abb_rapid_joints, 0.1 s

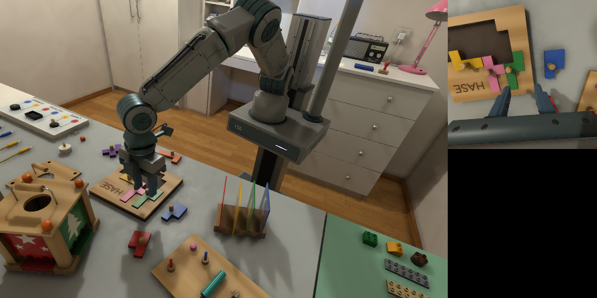R joints -12 50 -25 83 24 53 -28, 656 -35 83, 0 0 -100, -16 99 0, 40. Torso joints 481. Base. Camera 920 379 560, -68 -46 -58, -61 78 10
MoveAbsJ [-12.3,49.8,-24.9,82.6,23.5,52.9,-28.2], vmax, fine, tool0;
g_MoveTo 40.1;
Set_torso [481.1];
Set_base [0.0,0.0,0.0];

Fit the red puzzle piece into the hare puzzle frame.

MoveAbsJ [-14.3,54.0,-22.9,73.2,21.8,57.1,-30.5], vmax, fine, tool0;
Set_base [-0.1,0.0,0.0];
